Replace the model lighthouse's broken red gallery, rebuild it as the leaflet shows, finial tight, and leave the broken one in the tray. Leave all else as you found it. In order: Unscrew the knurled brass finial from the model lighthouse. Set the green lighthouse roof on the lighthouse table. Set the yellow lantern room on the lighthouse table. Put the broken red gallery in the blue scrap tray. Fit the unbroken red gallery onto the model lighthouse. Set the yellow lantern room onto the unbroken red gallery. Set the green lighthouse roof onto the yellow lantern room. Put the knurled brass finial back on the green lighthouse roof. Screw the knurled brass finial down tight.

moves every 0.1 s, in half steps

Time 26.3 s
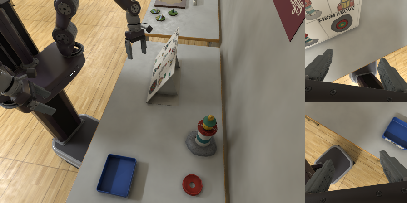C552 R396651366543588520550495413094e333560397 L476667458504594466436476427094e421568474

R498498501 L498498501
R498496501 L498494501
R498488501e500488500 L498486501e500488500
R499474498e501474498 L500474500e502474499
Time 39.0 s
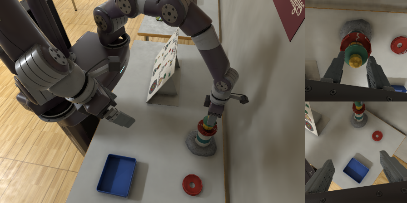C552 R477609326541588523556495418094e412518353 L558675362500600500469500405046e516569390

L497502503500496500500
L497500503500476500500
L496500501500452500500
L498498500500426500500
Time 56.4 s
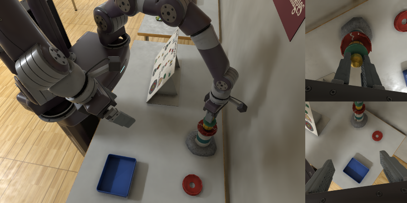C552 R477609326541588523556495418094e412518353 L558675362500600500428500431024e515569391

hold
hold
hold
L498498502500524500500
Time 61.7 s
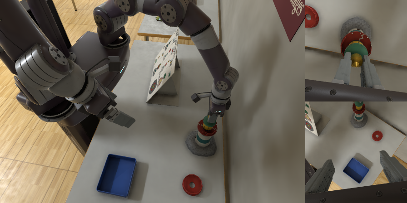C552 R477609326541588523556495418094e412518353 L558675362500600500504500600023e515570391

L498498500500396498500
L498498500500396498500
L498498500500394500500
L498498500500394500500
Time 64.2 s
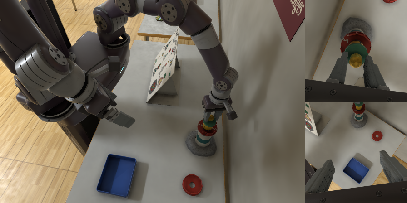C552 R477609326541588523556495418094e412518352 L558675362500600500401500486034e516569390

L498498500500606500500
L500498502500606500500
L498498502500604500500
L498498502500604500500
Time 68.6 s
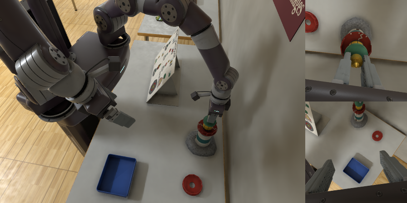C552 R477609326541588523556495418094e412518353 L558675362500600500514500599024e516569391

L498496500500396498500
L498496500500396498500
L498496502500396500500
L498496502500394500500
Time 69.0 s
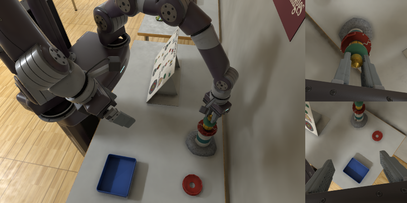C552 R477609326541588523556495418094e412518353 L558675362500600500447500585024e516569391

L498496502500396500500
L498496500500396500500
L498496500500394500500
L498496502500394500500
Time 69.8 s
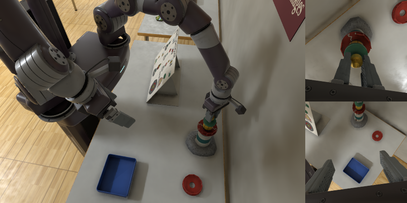C552 R477609326541588523556495418094e412518352 L558674362500600500422500437024e515569391

L498496502500462500500
hold
hold
hold
L498482500
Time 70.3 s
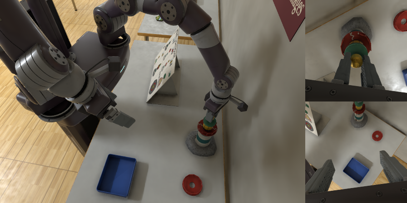C552 R477609326541588523556495418094e412518352 L558674362500600500428500431024e515568391

L498464502
L498456509500500498500
L497458515499498496500
L497468533496498493500
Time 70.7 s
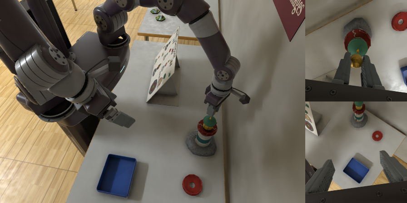C552 R477609326541588523556495418094e412518352 L558665363502600499428501430024e513561393

L497478552493498487500
L497484572490496480500
L498488588489494476500
L498488595490492473500
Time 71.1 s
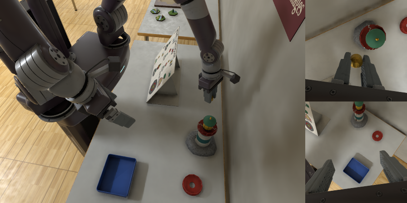C552 R477609326541588523557495418094e412518352 L558662378516598492431505428024e509551403

L495488593492490473500
L497488582493490477500
Re500498500 L499490570496490480500e458500550
Re500498500 L500492566498490480500e430524554
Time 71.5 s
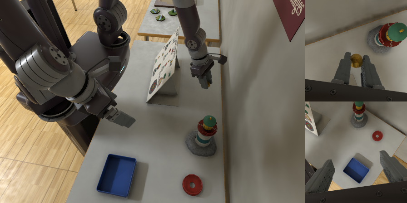C552 R477609326541588523557495418094e412518352 L557660396535593488438513423024e502547415

Re502500500 L497490572497488478500e414536557
Re500500502 L496490577495486478500e415538553
Re498500500 L499492564496488482500e437530538
L503492542499492488500e464516522
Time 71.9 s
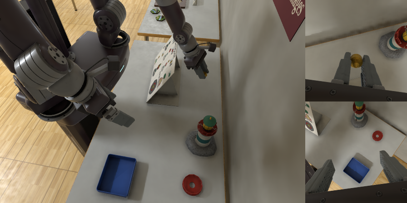C552 R476609327541588523556495418094e412517352 L556658412551586490449520417024e487553425

L503494522501496494500e482506510
Le491502504
hold
hold
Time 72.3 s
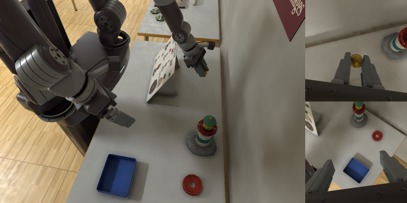C552 R477609326541588523556495418094e412518352 L557658413552585491450521416024e484554426

hold
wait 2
L502500498
hold
hold
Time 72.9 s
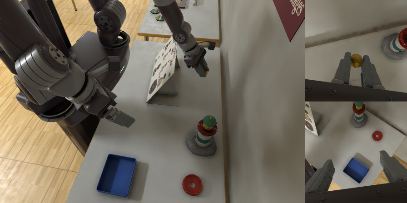C552 R477609326541588523556495418094e412518352 L557658413552585491450521416024e484555426

L498498500
hold
R502498500
R516498497502500498500
R541498491503498495500
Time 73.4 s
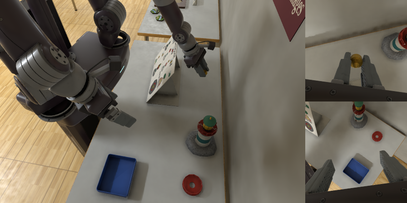C552 R478609326541588523556495418094e413518351 L557658413552585491450521416024e484555426

R571498487503498493500
R601502486504496491500
R627510491506496489500
R648524503507498486500
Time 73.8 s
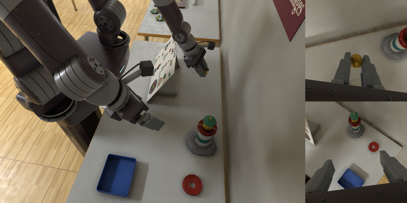C552 R496610324544585527558495419094e428518339 L557657413552585491450522416024e484555426

R662544521508498488500
R666564540508500490500e639560462 Le504500499
R658582560508500490500e637576483 Le502496500
R643598578507500492500e636588504
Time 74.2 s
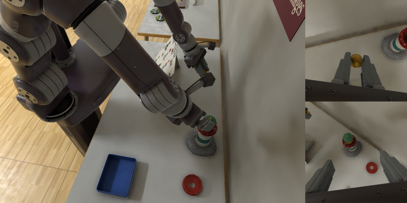C552 R531622331548581533559497420094e459530330 L557658413552585491450522416024e484555426

R620610591505502495500
R592614597503504497500
R565608592
R544594581502502500500
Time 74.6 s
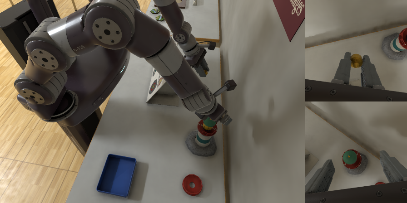C552 R556650353549580535559499419094e482550337 L557658413552585491450521416024e483555426

R526576564
R512552545500502500500
R505524522
hold
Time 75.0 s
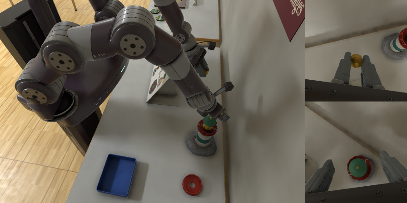C552 R560663363548581534558500419094e488561343 L557658413552585491450521416024e484555426

hold
hold
hold
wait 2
R494498499
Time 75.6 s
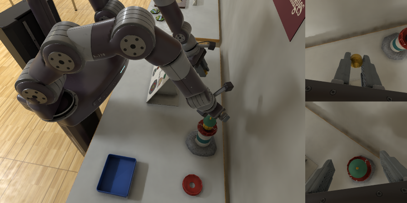C552 R560663363548581534558500419094e488561343 L557658413552585491450521416024e484555426

hold
hold
hold
R496514499500500500474
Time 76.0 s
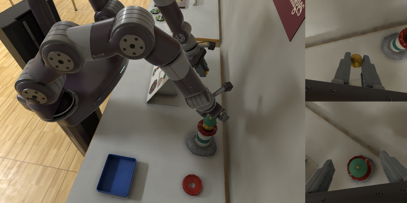C552 R560663363548581534558500419094e488561343 L557658413552585491450521416024e484555426

R494532499
R492546500
R492552502
R494548501502500498500
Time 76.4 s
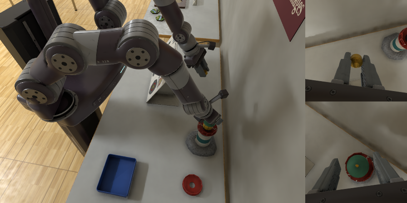C552 R558674364548581535558500419068e490568343 L557658413552585491450521416024e484555426

R496544499
R498532498
R498522500
R498510500
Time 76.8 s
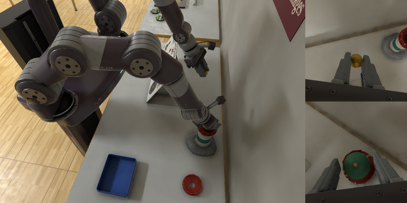C552 R558681364548580535558500419068e492575343 L557658413552585491450521416024e484555426

hold
hold
R498498498500500500479
R498498498
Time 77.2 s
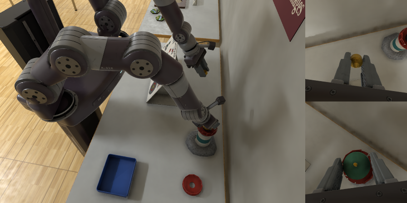C552 R558681364548580535558500419053e492575343 L557658413552585491450521416024e484555426

hold
hold
hold
R498498500500500500493
R498498500500500500504
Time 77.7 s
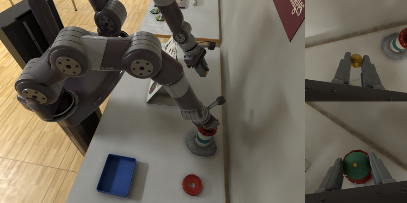C552 R558681364548580535558500419053e492575343 L557658413552585491450521416024e484555426

hold
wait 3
R496478499
R496460499
R496450499
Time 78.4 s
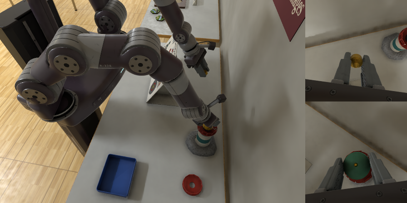C552 R558677364548580535558500419053e491572343 L557658413552585491450521416024e484555426

R496446499
R491448496
R483458487500502500500
R470472474500504500500
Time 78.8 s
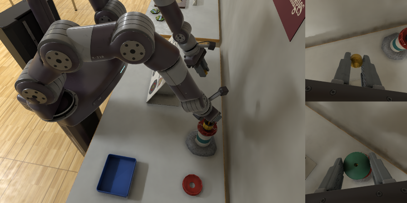C552 R557666362549580534558500418053e488563342 L557658413552585491450521416024e484555426

R455488461500506500500
R447506454500508500500
R445524454500508500500
R455548461500506500500
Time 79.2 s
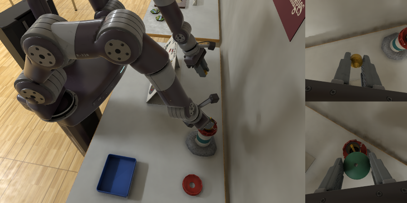C552 R547667353551580532553500415053e482560338 L557658413552585491450521416024e484555426

R467570468500506500500
R472586473
R473592477498504500500
R473594477498506500500
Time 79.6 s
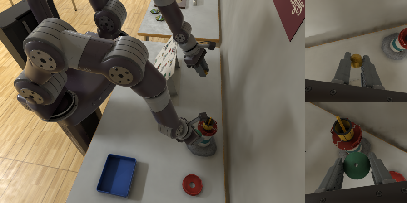C552 R540685347551580530551500414053e484574333 L557658413552585491450521416024e484555426

R473594477500506500500
R473596477500504498500
R475594477500504498500
R480586482
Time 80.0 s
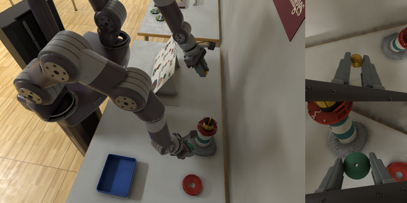C552 R535707342552580529548501412053e485593329 L557658413552585491450521416024e484555426

R487574486498504500500
R490566492
R493558495
R496548499e480556504
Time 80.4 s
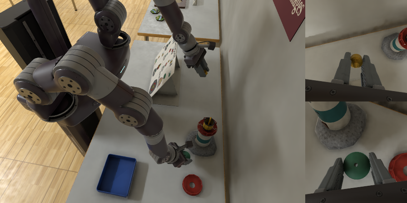C552 R532722340552581528547501412053e484608328 L557658413552585491450521416024e484555426

R498536498
R498518500
hold
hold
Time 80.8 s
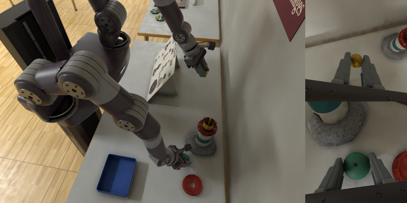C552 R532727340552581528547500411053e482614329 L557658413552585491450521416024e483555426

hold
hold
hold
R500498500
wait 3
R498500500
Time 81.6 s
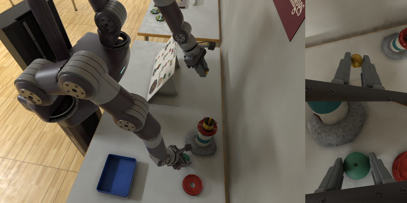C552 R533727340552581528547500412053e482614329 L557658413552585491450521416024e484555426

R498504500
R498508500
R498508500
R498508500
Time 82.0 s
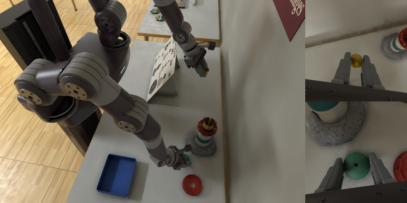C552 R533729340552581528547500412053e482616329 L557658413552585491450521416024e484555426

R498506500500500498500
R498498500500500500500
hold
hold
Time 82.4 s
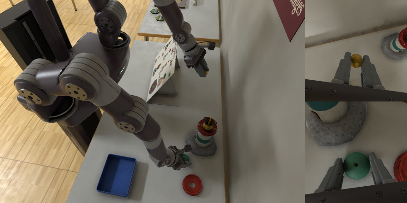C552 R533729340552580528547500412053e482616329 L557658413552585491450521416024e484555426

hold
hold
hold
R498498498500500498515
hold
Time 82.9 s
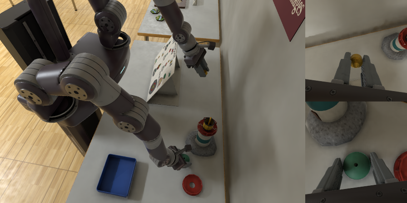C552 R533729340553580528547500412068e482616329 L557658413552585491450521416024e484555426

hold
hold
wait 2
R498478500
R498458500
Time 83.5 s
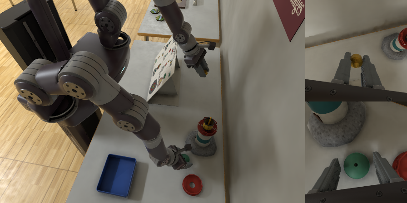C552 R533726340553580528547500412068e482614329 L557658413552585491450521416024e484555426

R499438504
R504422507500500500496
R513410514500498500500
R521406522502496500500
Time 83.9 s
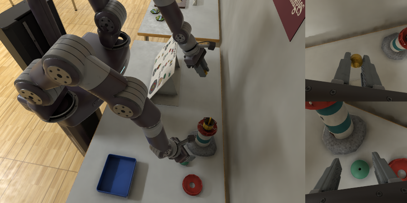C552 R535709342553580528547499412064e482599330 L557658413552585491450521416024e484555426

R524404526502494500500
R527404529502494500500
R531406532502494500500
R536410535502492500500
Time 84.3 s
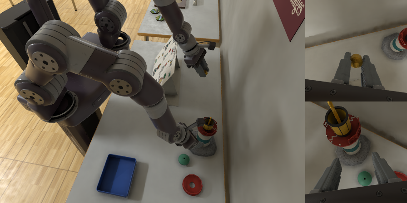C552 R542689349553579530551500414064e482581334 L557658413552585491450521416024e484555426

R541416540502492500500
R545422546502492500500
R549426547502492500500
R547434545500492500500
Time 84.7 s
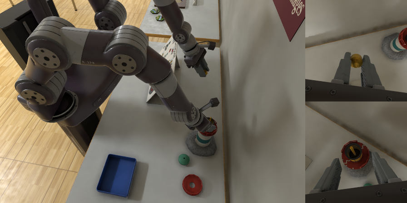C552 R552673358551579534555500417064e484569339 L557658413552585491450521416024e483555426

R537450537500492500500
R526470527
R516492515502498498500
R508508507502498498500
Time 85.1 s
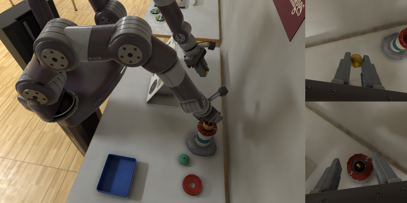C552 R558668363550579535558500418064e487566343 L557658413552585491450521416024e483555426

R500508502
hold
hold
hold
hold
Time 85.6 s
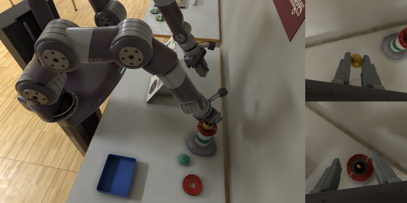C552 R558669364550579536558500419064e487567343 L557658413552585491450521416024e484555426

R498514498500500500494
R500530498
R500542500
R498546500
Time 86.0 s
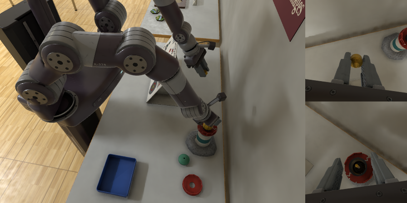C552 R558677364550579536558500419058e489572343 L557658413552585491450521416024e484555426

R496544499
R496536499
R498528498
R498520498
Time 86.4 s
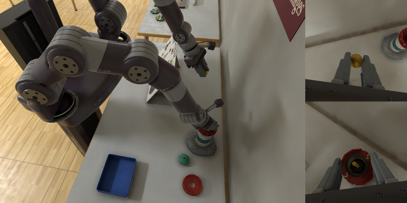C552 R558684364550579536558500419058e490580343 L557658413552585491450521416024e483555426

R498508498
hold
hold
R498498500500500500479
hold
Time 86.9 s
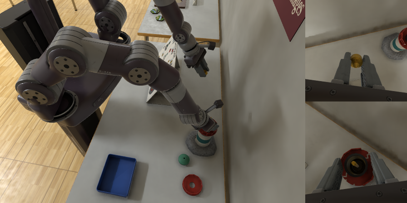C552 R558685364550579536558500419058e490581343 L557658413552585491450521416024e484555426

hold
hold
hold
hold
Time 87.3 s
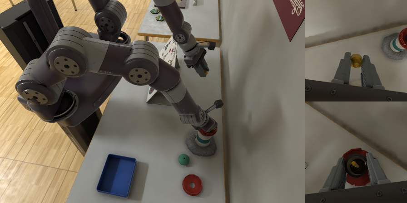C552 R558685364550579536558500419043e490581343 L557658413552585491450521416024e484555426

hold
hold
R496498499500500500494
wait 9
R496478499
R496458499
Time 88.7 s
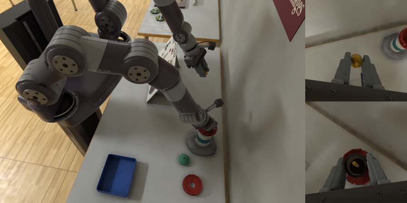C552 R558682363550579536558500419043e490580343 L557658413552585491450521416024e484555426

R496440499
R496430501
R496424501
R496426499
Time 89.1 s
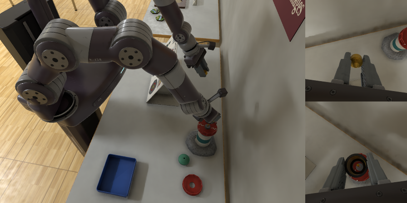C552 R558670363550579536558500419043e487567343 L557658413552585491450521416024e484555426

R498438490500500500500
R498452480500504500500
R497472460500508500500
R498490443500510500500
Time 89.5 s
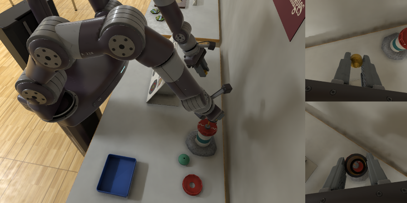C552 R558659359551579534556500417043e484559341 L557658413552585491450521416024e484555426

R498512441500510500500
R499532447500510500500
R498558453500510500500
R499576457500508498500
